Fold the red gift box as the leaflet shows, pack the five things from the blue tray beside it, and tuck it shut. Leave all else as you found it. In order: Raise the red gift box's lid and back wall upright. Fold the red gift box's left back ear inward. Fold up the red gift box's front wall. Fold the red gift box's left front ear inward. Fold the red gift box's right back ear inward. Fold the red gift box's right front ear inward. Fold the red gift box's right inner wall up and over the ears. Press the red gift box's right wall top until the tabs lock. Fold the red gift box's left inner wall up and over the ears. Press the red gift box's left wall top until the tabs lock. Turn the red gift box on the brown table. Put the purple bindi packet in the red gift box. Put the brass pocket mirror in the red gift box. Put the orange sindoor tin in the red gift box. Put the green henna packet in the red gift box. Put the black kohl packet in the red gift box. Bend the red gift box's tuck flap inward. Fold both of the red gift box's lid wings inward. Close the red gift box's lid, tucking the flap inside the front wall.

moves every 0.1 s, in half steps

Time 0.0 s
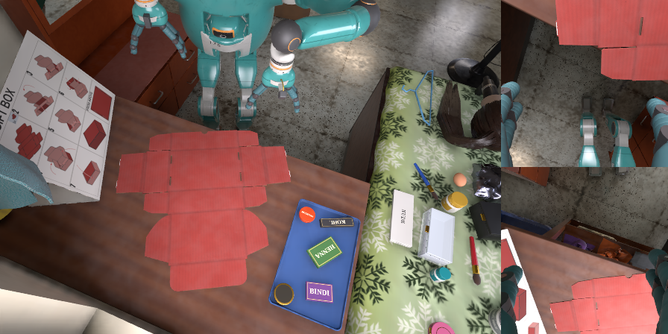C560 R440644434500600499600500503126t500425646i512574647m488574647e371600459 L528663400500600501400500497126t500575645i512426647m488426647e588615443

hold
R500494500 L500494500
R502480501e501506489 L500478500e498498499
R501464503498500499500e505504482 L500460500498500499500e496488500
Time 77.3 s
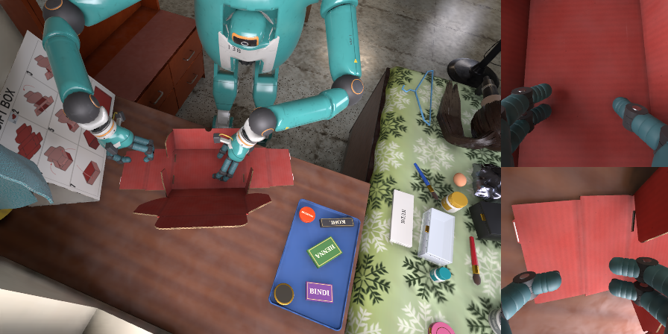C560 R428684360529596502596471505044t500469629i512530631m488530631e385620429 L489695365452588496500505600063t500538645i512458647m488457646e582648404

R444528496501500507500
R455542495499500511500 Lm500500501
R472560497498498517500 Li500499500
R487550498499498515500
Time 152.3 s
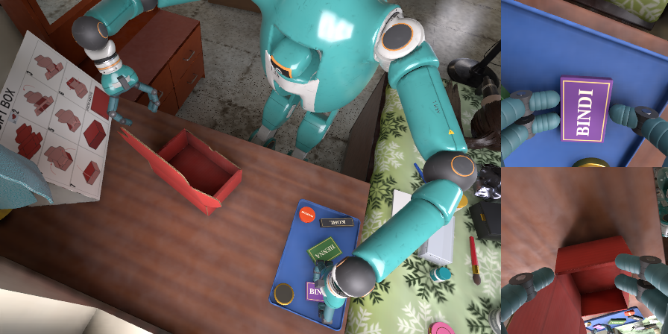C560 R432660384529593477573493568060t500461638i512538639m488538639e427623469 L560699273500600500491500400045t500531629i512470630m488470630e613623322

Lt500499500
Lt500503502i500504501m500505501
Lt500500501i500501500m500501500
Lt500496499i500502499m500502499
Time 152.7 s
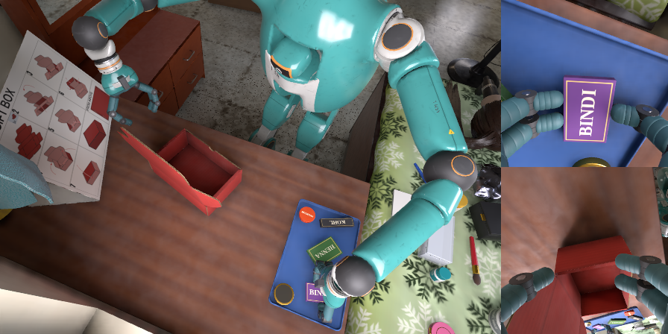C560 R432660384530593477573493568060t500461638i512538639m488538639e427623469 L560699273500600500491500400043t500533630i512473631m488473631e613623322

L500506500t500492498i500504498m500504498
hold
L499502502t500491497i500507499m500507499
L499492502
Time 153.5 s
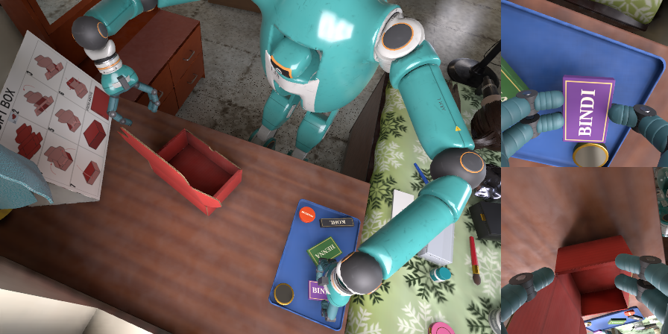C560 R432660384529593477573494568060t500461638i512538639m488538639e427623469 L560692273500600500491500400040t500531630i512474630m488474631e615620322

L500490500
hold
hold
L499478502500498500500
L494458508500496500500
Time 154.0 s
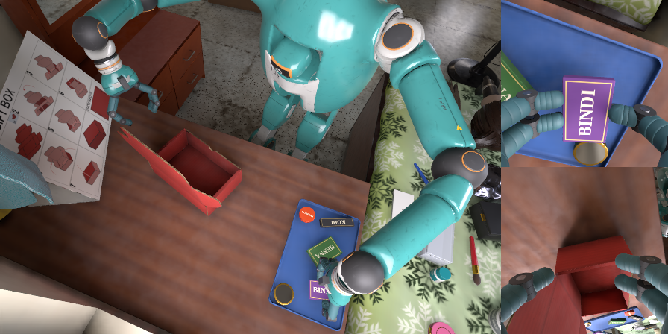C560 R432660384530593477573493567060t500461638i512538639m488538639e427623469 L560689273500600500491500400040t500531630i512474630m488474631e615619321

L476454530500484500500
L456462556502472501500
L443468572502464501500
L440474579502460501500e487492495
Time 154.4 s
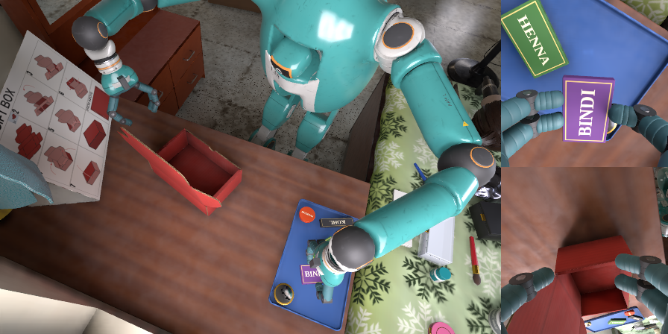C560 R432660384530593477573493568060t500461638i512538639m488538639e427623469 L551680284500600500510500400040t500531630i512474630m488474631e616616321

L436478582502460501500e478494495
L436478582503460499500
L436478582503458499500
L436480582502458501500
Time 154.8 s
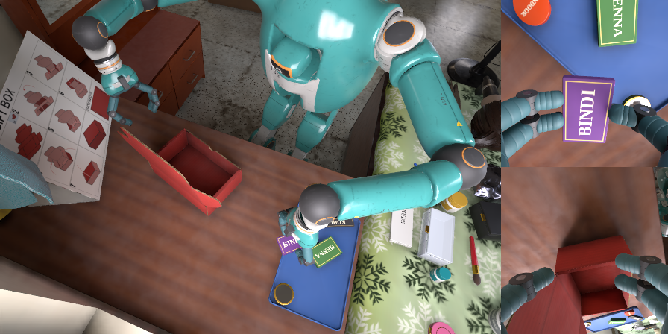C560 R432660384530593477573493568060t500461638i512538639m488538639e427623469 L538676301500600500539500408040t500531630i512474630m488474631e610615320

L435478579502460501500
L435482579502464501500
L428490576502472501500
L423496571503482499500
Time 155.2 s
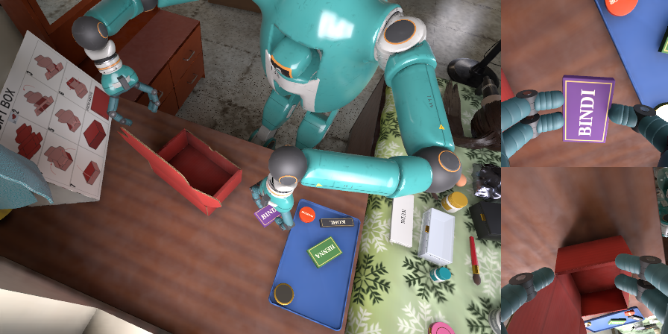C560 R432660384529593477573493568060t500461638i512538639m488538639e427623469 L525672316500600500560500420040t500531630i512474630m488474631e598618320

L420498569503488499500e417508505
L420498569500490500500e416504511
L420500569500490500500
L419496567501488503500
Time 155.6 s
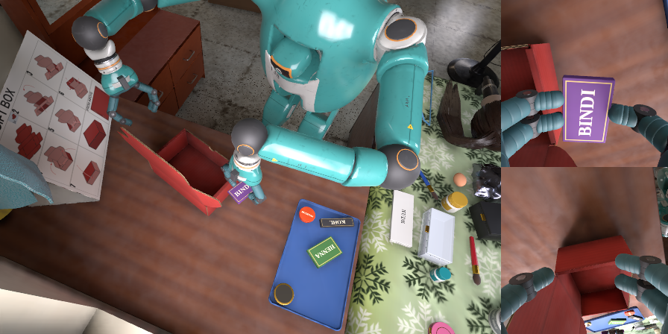C560 R432660384529593477574494568060t500461638i512538639m488538639e427623469 L505671334500600500568500427040t500531630i512474630m488474631e579619322

L421502567502488501500
L418500568500490500500
L418500568500490500500
L421500567499490502500
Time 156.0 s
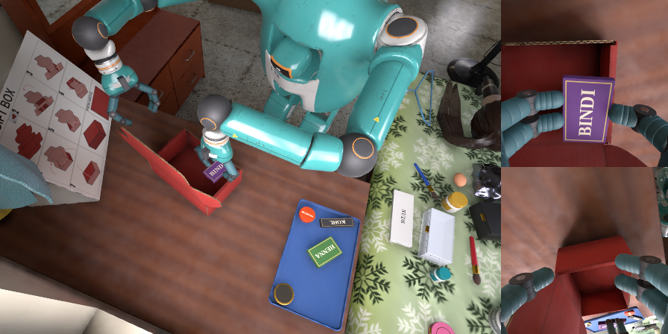C560 R432660384529593477573493568060t500461638i512538639m488538639e427623469 L490671347501600500573500432040t500531630i512474630m488474631e560621330

L421500567499490502500
L425506563502490501500
L444534548502494501500
L462566530
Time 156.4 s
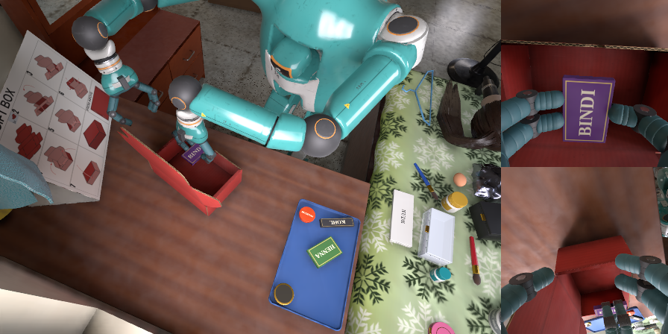C560 R432660384529593477573493567060t500461638i512538639m488538639e427623469 L473674362501600501578500438040t500531630i512474630m488474631e544622342

L478588516499498502500
L487594509e491538522
L493580505
L496558503
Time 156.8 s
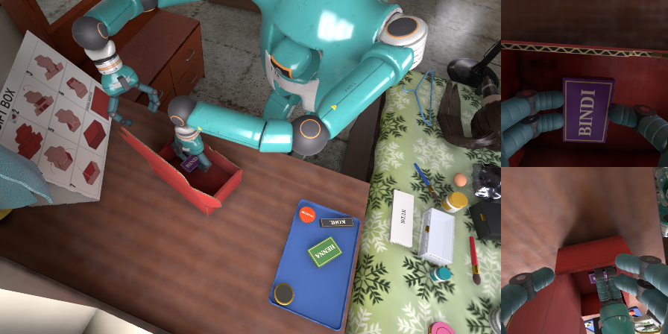C560 R432661384529593477573493568060t500461638i512538639m488538639e427623469 L469693364500600500579500439040t500531630i512474630m488474631e542629347

L499540502
L500526500t500494498i500505498m500505498
L501512498t500498499i500502499m500502499
Lt500501500i500499500m500499500
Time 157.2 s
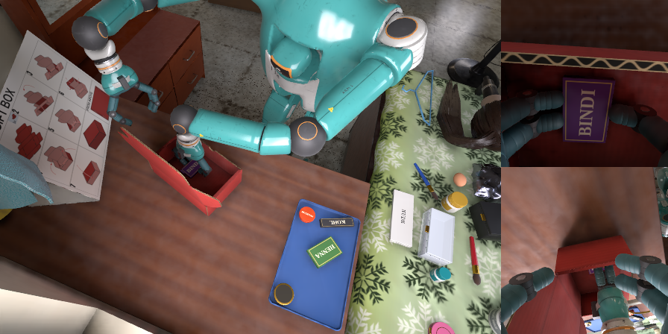C560 R432660384529593477573493568060t500461638i512538639m488538639e427623469 L469699364500600500579500439040t500531630i512474630m488473631e542633349

L500500500t500502500i500498500m500498500
Lt500503500i500497500m500497500
Lt500503501i500497500m500497500
Lt500504503i500494503m500494503
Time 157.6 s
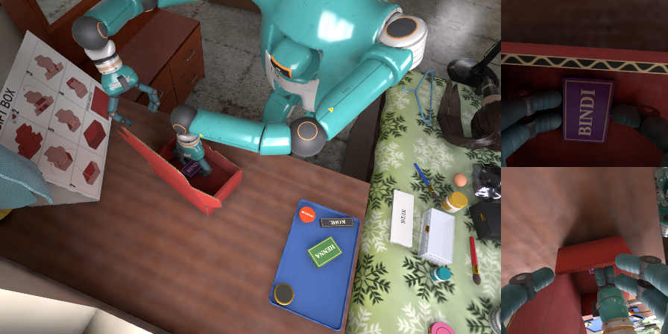C560 R432660384529593477573493567060t500461638i512538639m488538639e427623469 L469699364500600500579500439046t500534630i512471631m488470631e542633349

L500494500t500506507i500494505m500494505
L500490500t500506506
Lm500498502
L501500498t500502500
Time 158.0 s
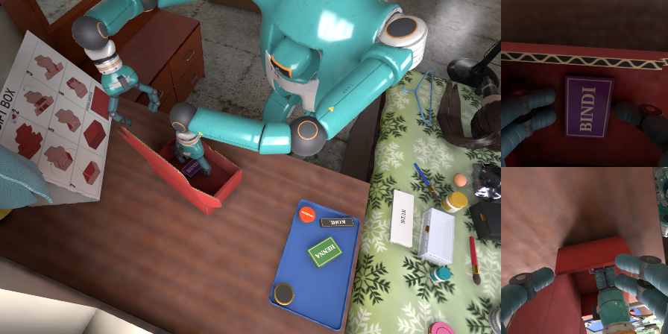C560 R432660384529593477573493567060t500461638i512538639m488538639e427623469 L469698365500600500579500439056t500538635i512465635m488464636e542632348

Lt500500499
Lt500499498
L500502500500500500500t500498497
L500500500t500499499
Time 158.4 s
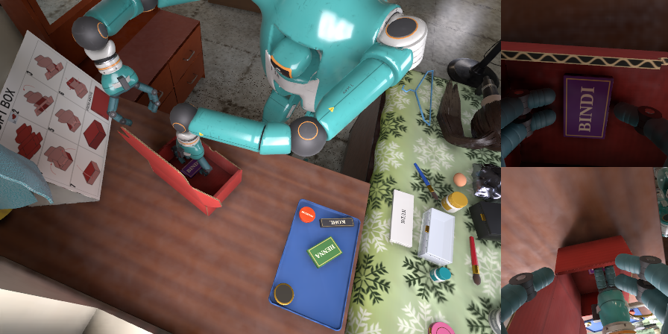C560 R432660384530593477573493568060t500461638i512538639m488538639e427623469 L469698364500600500579500439055t500536633i512465636m488464636e542632348

L500498500
L500486500t500500501
L500470500t500500501
L504444497
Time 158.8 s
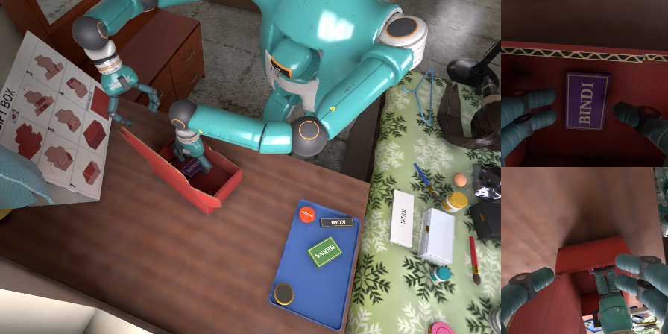C560 R432660384530593477573493568060t500461638i512538639m488538639e427623469 L469695364500600500579500439055t500536634i512465636m488464636e542631348

L506420496
L507406495
L513404491500502500500t500502503i500496504m500497504
L531426475501510498500t500504505
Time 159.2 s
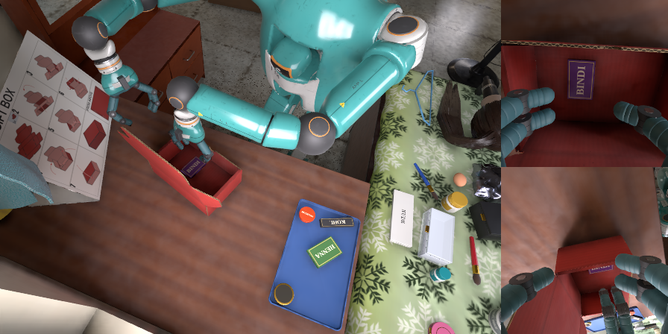C560 R432660384530593477573493568060t500461638i512538639m488538639e427623469 L472673362499600500578500437058t500538636i512462638m488462638e543622343

L548454459501518498500t500503504e541474456
L564480445500524500500
L575496437498530499500m500500501
L581504433498534499500
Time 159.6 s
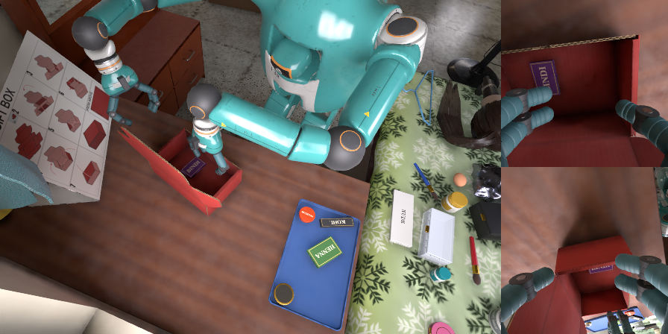C560 R432660384530593477574493567060t500461638i512538639m488538639e427623469 L484670352500600500567500425062t500540639i512460639m488461640e556619332

L581504433501534498500
L579504433501534498500
L579504433498534499500
L579504433498532499500
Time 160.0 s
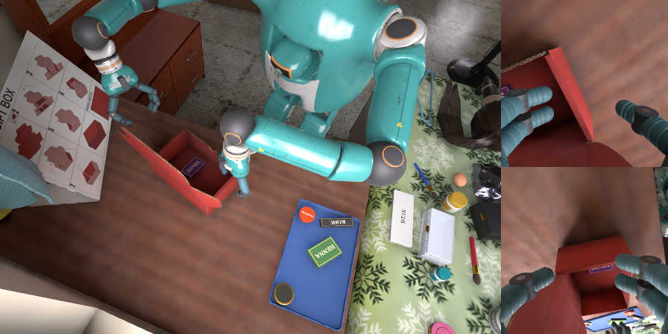C560 R432660384530593477573493568060t500461638i512538639m488538639e427623469 L504671335500600500542500409062t500540639i512461639m488461640e575619323

L579504433501532498500
L579504433501534498500e584482484
L579504433498534499500
L572506433498532499500
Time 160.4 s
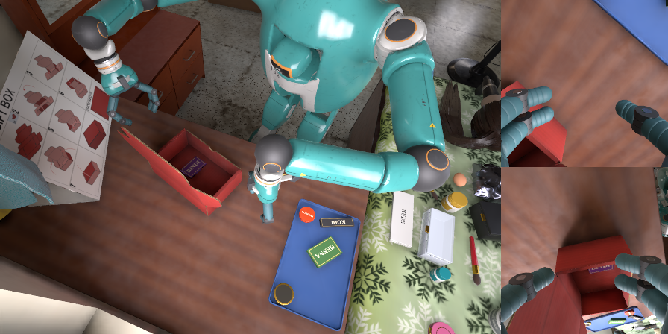C560 R432660384529593477573494568060t500461638i512538639m488538639e427623469 L521671321500600500519500402062t500540639i512461639m488461640e593616320

L559514436500532500500
L537516440500532500500
L519522445498532499500
L514526446498532499500
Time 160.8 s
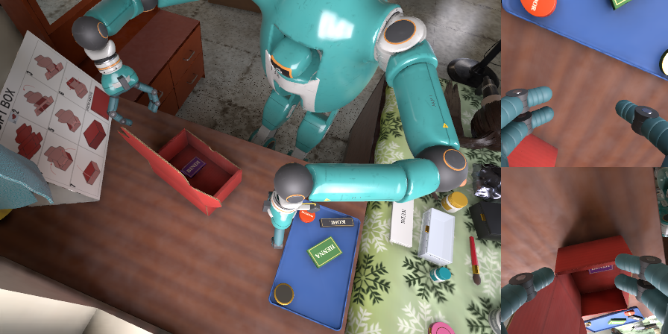C560 R432660384530593477574493567060t500461638i512538639m488538639e427623469 L528676308500600500494500400062t500540639i512461639m488461640e602616319

L512528446498532499500
L512526446498530499500
L511526447498530499500
L511526447498532499500
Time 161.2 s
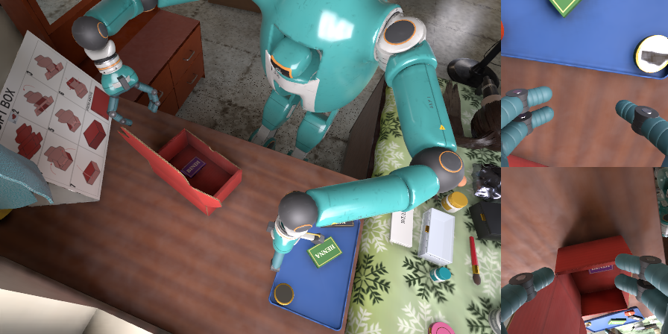C560 R432660384529593477573493567060t500461638i512538639m488538639e427623469 L531681296500600500471500404062t500540639i512461639m488461640e601618320

L512526446500532500500
L512526446499530502500
L511526447497530501500
L514526446498532499500
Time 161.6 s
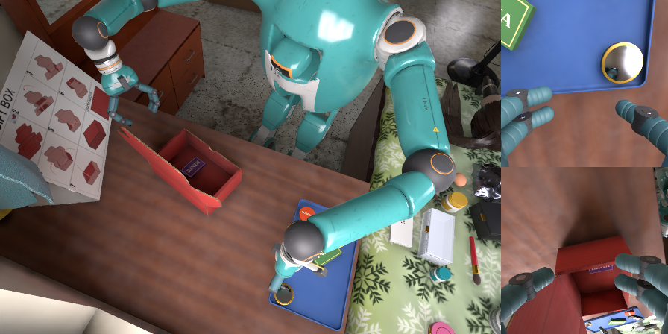C560 R432660384529593477574494567060t500461638i512538639m488538639e427623469 L533687284500600500450500413062t500540639i512461639m488461640e599620320

L513524448498530499500
L510522458498524499500
L506516470498518499500
L502508483499510502500
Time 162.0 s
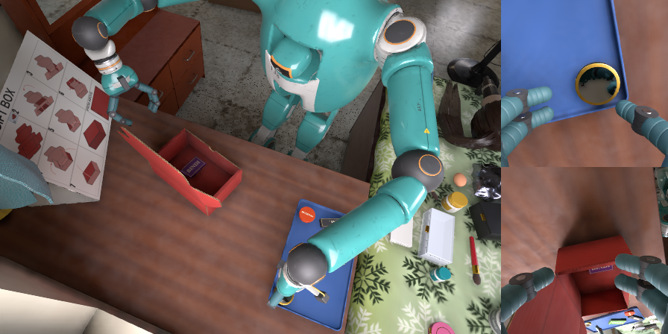C560 R432660384529593477574493567060t500461638i512538639m488538639e427623469 L535691276500600500436501423062t500540639i512461639m488461640e594621320

hold
hold
hold
L497508501
L496516500
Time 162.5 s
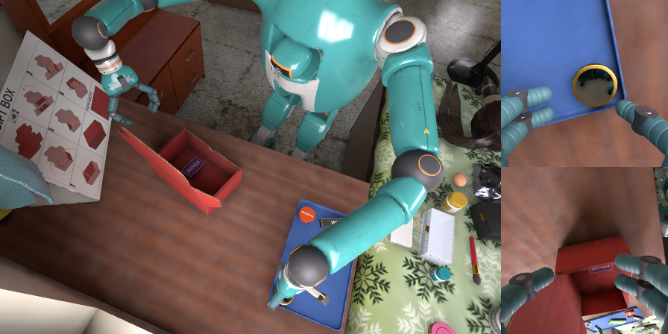C560 R432660384529593477573493568060t500461638i512538639m488538639e427623469 L535692276500600500436500423062t500540639i512461639m488461640e594622321

L496518500
L498514499
L500510500
L502506501
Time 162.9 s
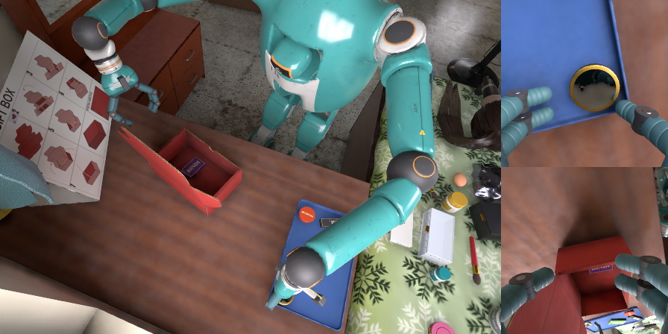C560 R432660384530593477573493567060t500461638i512538639m488538639e427623469 L534695276500600500436500423062t500540639i512461639m488461640e593624321

L504504502
L507504504
L513504505
L517502506
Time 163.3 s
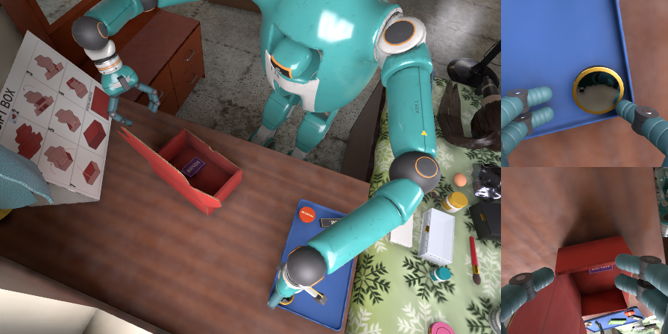C560 R432660384530593477573493568060t500461638i512538639m488538639e427623469 L536696276500600500436500423062t500540639i512461639m488461640e595624321

L519502507
L517502506
L513500496
L510500485
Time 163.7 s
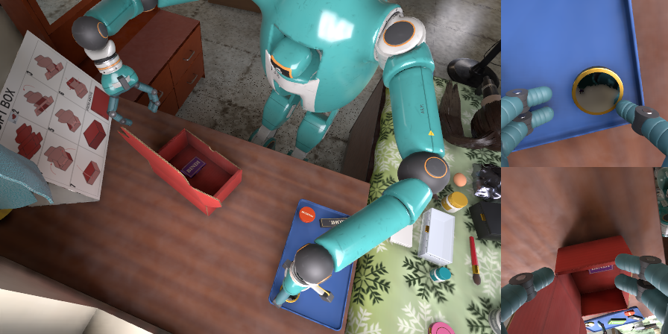C560 R432660384530593477573493568060t500461638i512538639m488538639e427623469 L540696277500600500436500423062t500540639i512461639m488461640e599624321

L509500482
L508500484
L505500491
hold
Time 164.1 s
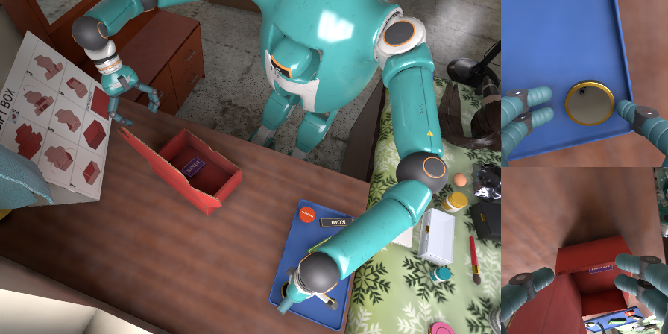C560 R432660384529593477573493567060t500461638i512538639m488538639e427623469 L541696274500600500436500423062t500540639i512461639m488461640e598624321

L500500500
hold
L500502500t500498497i500504495m500504494
L500514500t500496497i500502500m500501500
L501526498t500495499i500503500m500502500
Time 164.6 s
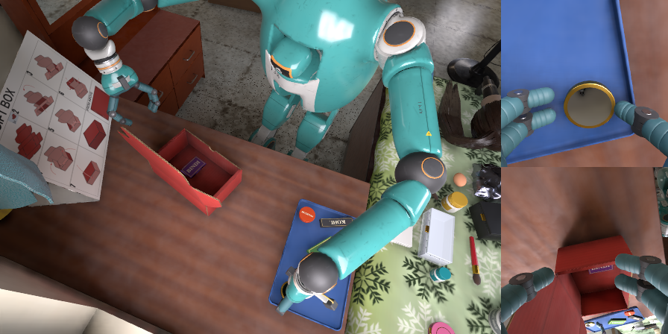C560 R432660384529593477573493568060t500461638i512538639m488538639e427623469 L541697274500600500436500423057t500538637i512463637m488464637e598624321

L501522498t500498498i500505494m500504494
Lt500503502
Lm500504494
Li500504498m500504498
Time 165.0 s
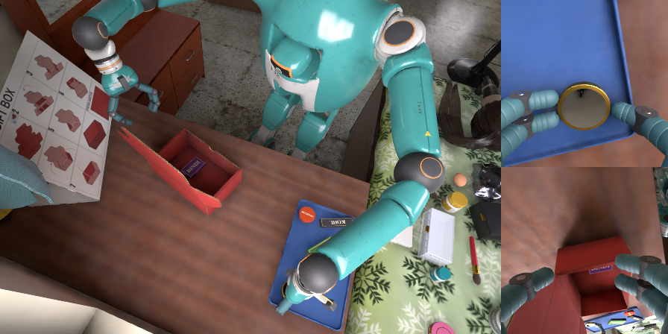C560 R432661384530593477573493568060t500461638i512538639m488538639e427623469 L541698273499600499436498423049t500535635i512469631m488469631e597625321

Li500504499m500504499
Lt500504503i500505500m500505500
Li500505500m500505500
Li500505500m500505500
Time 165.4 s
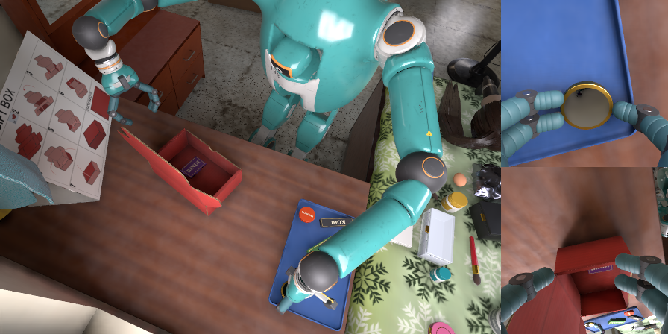C560 R432660384530593477573493568060t500461638i512538639m488538639e427623469 L541698274498600498436497423045t500536636i512474631m488474631e598625321

Li500505500m500502500
Lt500502502i500501500
Lt500494496i500502499m500502499
Lt500491494i500504498m500505498
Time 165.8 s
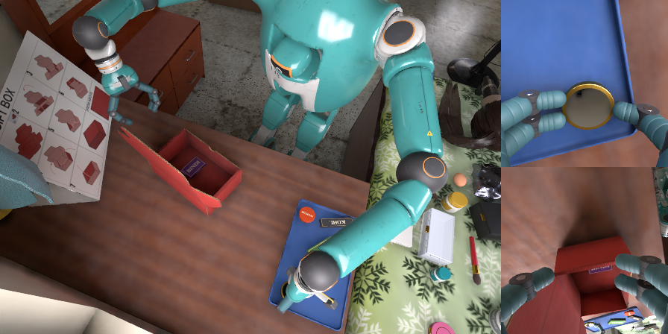C560 R432660384530593477573493567060t500461638i512538639m488538639e427623469 L541698274498600498436497423043t500535634i512475631m488475631e599625321

Lt500489494i500507497m500507497
L504512500
L504500500t500491497
L503486499502500496500t500491498e497484496
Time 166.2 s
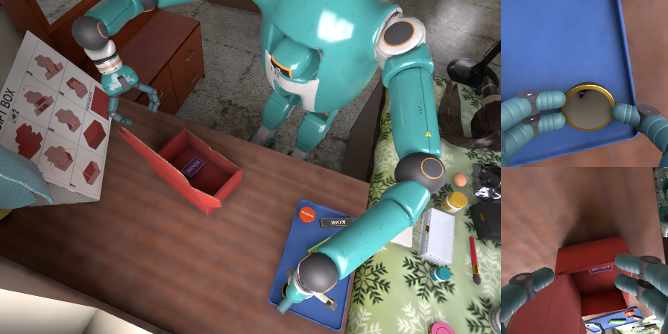C560 R432661384530593477574493567060t500461638i512538639m488538639e427623469 L541698274499600500436499423042t500534632i512475631m488475630e598625321

L501466498
L499454502
L501468503
L500488500
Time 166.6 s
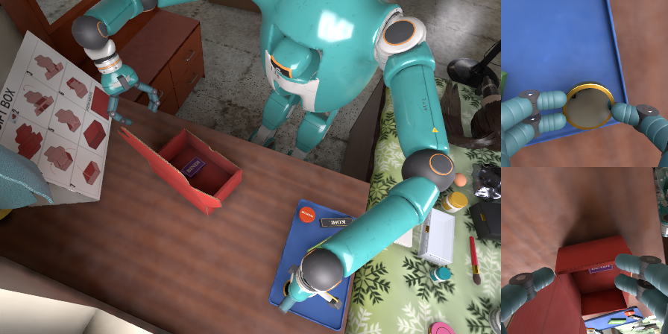C560 R432660384529593477574494568060t500461638i512538639m488538639e427623469 L542691274500600500436500423041t500534632i512476631m488475630e599620320

hold
hold
L501478503500498500500
L497458510500494500500
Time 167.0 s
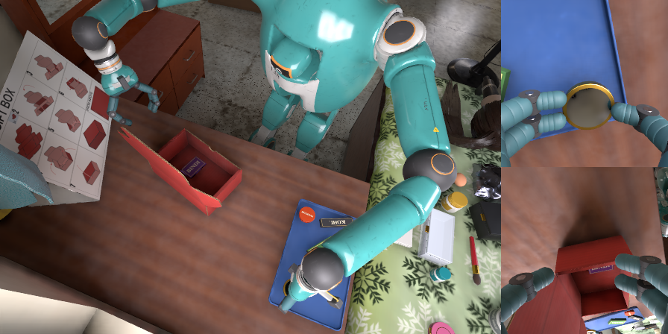C560 R432660384529593477573493567060t500461638i512538639m488538639e427623469 L541688274500600500437500422041t500534632i512476631m488475630e599620320

L490454529500476500500
L483464552502458501500
L477470567502446501500
L474476572502440501500
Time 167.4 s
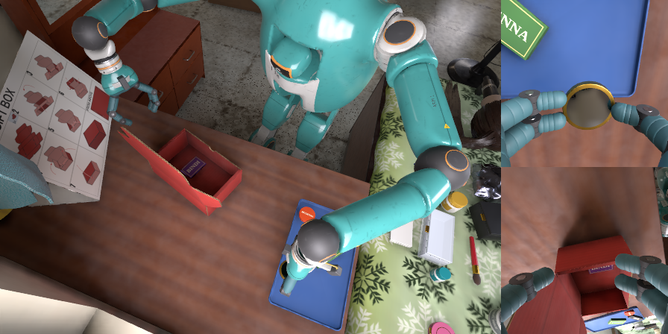C560 R432660384530593477573493568060t500461638i512538639m488538639e427623469 L537680286500600499465499406041t500534632i512476630m488475630e604616320

L473480576503438499500
L474480574503438499500t500492498i500507496e501492498
L472480573502438501500e496492498
L473480576502438501500
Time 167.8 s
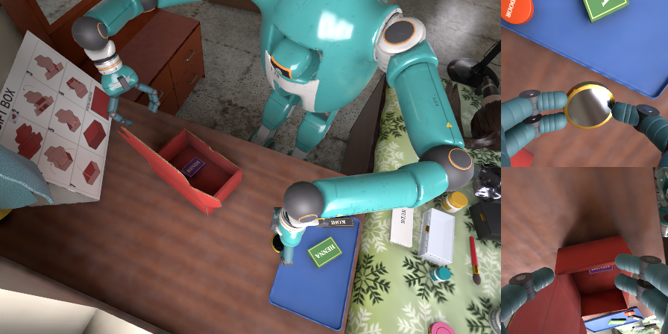C560 R432661384530593477573493567060t500461638i512538639m488538639e427623469 L532676300500600499505499400041t500535633i512477630m488476630e604615319

L473480576504438502500
L469482574504440502500
L454486573503450499500
L439490572503464499500
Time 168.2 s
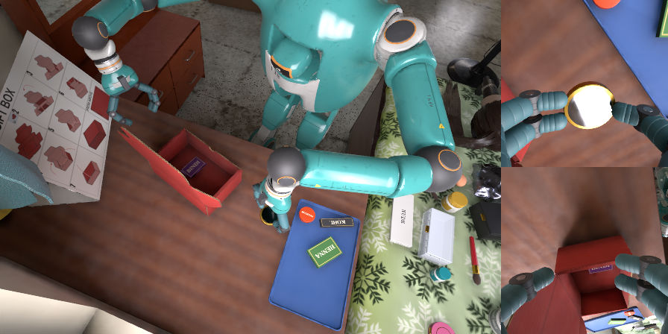C560 R432660384529593477573493568060t500461638i512538639m488538639e427623469 L523672318500600500548500413041t500535633i512477629m488476630e599616319

L428496571502474501500
L422498570500480500500
L418500568500482500500
L418500568502484501500e411504520
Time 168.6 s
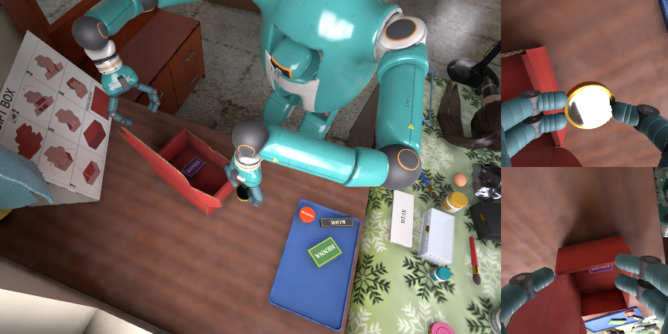C560 R432660384529593477573493567060t500461638i512538639m488538639e427623469 L506672333500600500561500421041t500535633i512477629m488476630e582619322

L418500568502484501500m500506497e413500525
L418498568500484500500
L419500571500482500500
L420500569502482501500
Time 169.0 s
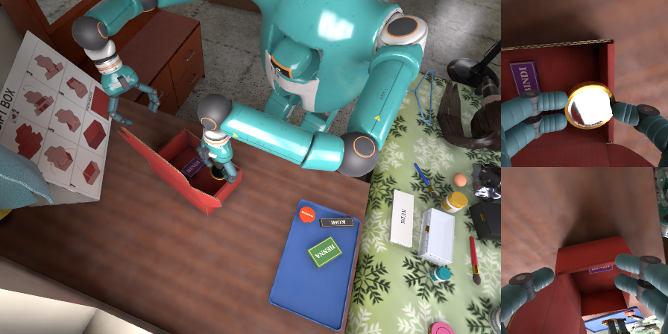C560 R432660384529593477573493568060t500461638i512538639m488538639e427623469 L488671349501600500571500430041t500535633i512477629m488477629e562620329

L418498568502484501500
L421502567499484502500
L436526555499488502500
L453552539500492500500
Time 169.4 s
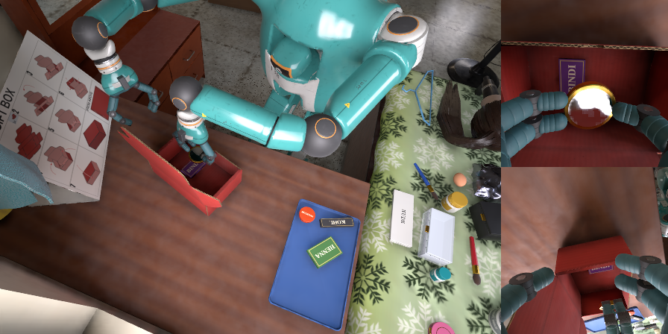C560 R432660384529593477573493567060t500461638i512538639m488538639e427623469 L473675361501600500578500437041t500535633i512477629m488477629e545620340

L470576523
L482590513499498502500
L490582506
L496562503
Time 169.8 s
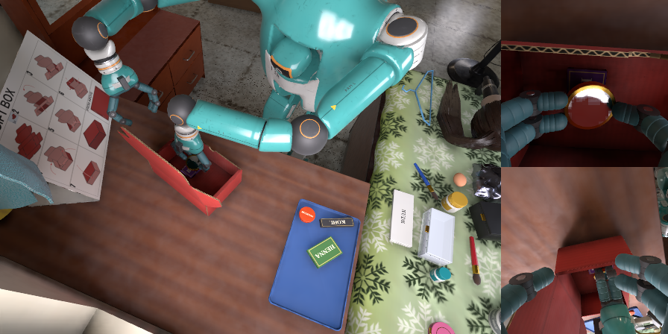C560 R432660384529593477573493568060t500461638i512538639m488538639e427623469 L469692364500600500579500439041t500535633i512477629m488477629e541629347

L498540499
L500526500t500493498i500504499m500505498
L500516500t500498500i500501500m500502500
Lt500500501i500499500m500499500
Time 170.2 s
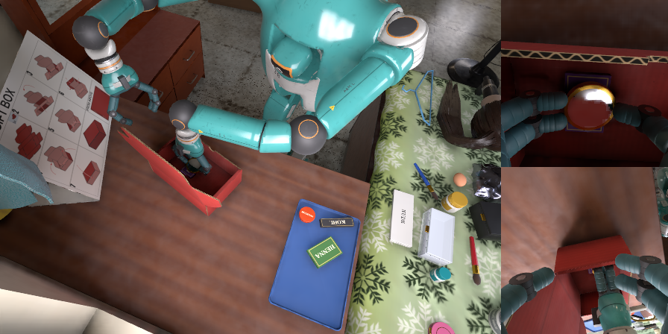C560 R433660384529593477573494568060t500461638i512538639m488538639e427623469 L469696364500600499579499439042t500536632i512477629m488476630e541631348

Lt500502504i500498500m500498500
Lt500504507i500497500m500497500
Lt500503507i500496500m500496500
Lt500502505i500490506m500490506
